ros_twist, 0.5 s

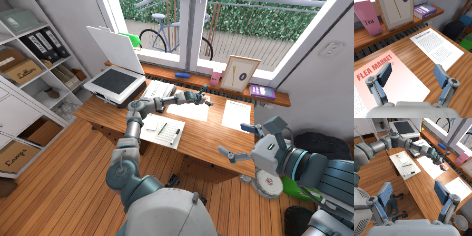R 325 2 479, 26 77 -58, 96 -23 12, 96. L 738 214 155, 76 -38 -53, -42 -91 4, 96. Base. Camera 101 43 813, 46 33 -83, 59 -81 0

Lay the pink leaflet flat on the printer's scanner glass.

right_twist: {linear: {x: 0.000, y: 0.000, z: 0.000}, angular: {x: 0.00, y: 0.00, z: 0.00}}
right_gripper: {position: 0.096}
left_twist: {linear: {x: -0.038, y: 0.037, z: -0.061}, angular: {x: 0.23, y: 0.39, z: 0.02}}
left_gripper: {position: 0.096}
cmd_vel: {linear: {x: 0.000, y: 0.000}, angular: {z: 0.000}}
